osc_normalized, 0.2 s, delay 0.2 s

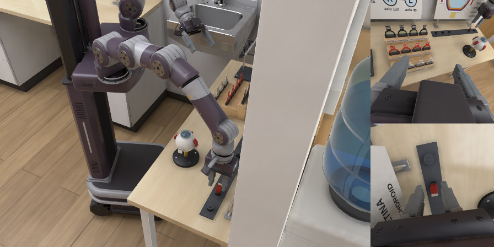R 480 -545 79, -4 -8 -100, -94 35 1, 36. L 383 51 243, 53 -65 -54, -73 -68 11, 94. Base. Camera 455 -1317 1062, -8 73 -68, 99 10 -1

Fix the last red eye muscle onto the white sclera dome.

[0.002, 0.003, -0.021, 0.001, 0.001, -0.006, 0.23, 0.000, 0.000, 0.000, 0.000, 0.000, 0.000, -1.00, 0.000, 0.000, 0.000]
